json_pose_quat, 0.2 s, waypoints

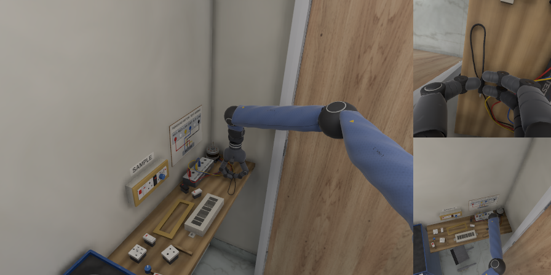R 1003 -212 883, 0 0 -100, 62 79 0, 2, tips 0 -14 159, 15 9 160, -15 12 161. Base. Camera 55 254 1663, 84 -28 -47, -32 -95 1
{"arm": {"position": [1.003, -0.212, 0.883], "rotation": [0.001, -0.325, -0.946, -0.002], "gripper": 0.002, "thumb": [0.000, -0.014, 0.159], "index": [0.015, 0.009, 0.160], "middle": [-0.015, 0.012, 0.161]}, "base": [0.000, 0.000, 0.000]}

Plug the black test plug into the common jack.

{"arm": {"position": [1.004, -0.212, 0.891], "rotation": [-0.013, -0.356, -0.934, -0.024], "gripper": 0.000, "thumb": [0.000, -0.005, 0.154], "index": [0.015, 0.002, 0.156], "middle": [-0.015, 0.004, 0.156]}}
